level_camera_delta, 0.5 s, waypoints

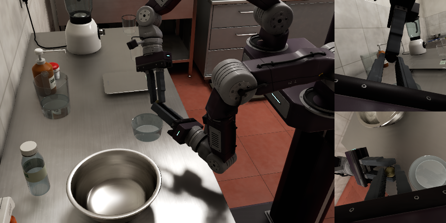R -15 617 917, 13 79 -60, -81 43 40, 20. L -11 637 903, -70 -18 69, 57 43 70, 24. Camera 786, 1 59 81, 100 -2 0

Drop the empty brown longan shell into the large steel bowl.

R500500500500500500499 L500497503500500500495
